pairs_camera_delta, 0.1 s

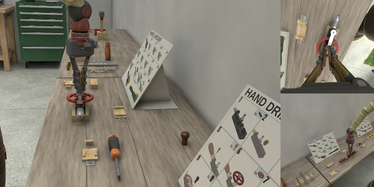R -228 -30 1142, -6 94 34, -86 12 -50, 6. Base. Camera 1255, 4 -94 -34

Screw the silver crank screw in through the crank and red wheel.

position x=+1 y=+1 z=-2 rotation rx=-1.7 ry=+27.3 rz=+9.7 grip=-6 | base forward=+0 left=+0 turn_left=+0.0
